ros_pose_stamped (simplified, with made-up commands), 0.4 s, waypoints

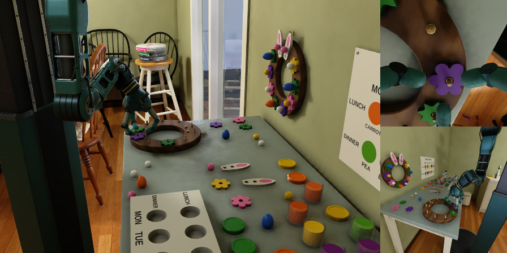R 114 226 43, 0 1 -100, -95 -32 0, 45, tips 0 -31 137, 26 15 137, -27 15 137. Base. Camera 710 -783 521, -34 86 -37, 93 36 -2
pose: {position: {x: 0.1142, y: 0.2259, z: 0.0433}, orientation: {x: -0.811, y: 0.585, z: 0.002, w: 0.003}}
gripper: {position: 0.0450}
thumb: {thumb_x: 0.0000, thumb_y: -0.0312, thumb_z: 0.1367}
index: {index_x: 0.0265, index_y: 0.0153, index_z: 0.1365}
middle: {middle_x: -0.0265, middle_y: 0.0153, middle_z: 0.1366}
base: {forward: 0.0000, left: 0.0000, turn_left: 0.000}

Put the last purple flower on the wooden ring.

pose: {position: {x: 0.1708, y: 0.2943, z: 0.0719}, orientation: {x: -0.811, y: 0.585, z: 0.002, w: 0.002}}
gripper: {position: 0.0452}
thumb: {thumb_x: 0.0000, thumb_y: -0.0309, thumb_z: 0.1367}
index: {index_x: 0.0261, index_y: 0.0149, index_z: 0.1365}
middle: {middle_x: -0.0274, middle_y: 0.0153, middle_z: 0.1366}
base: {forward: -0.0001, left: 0.0000, turn_left: 0.000}
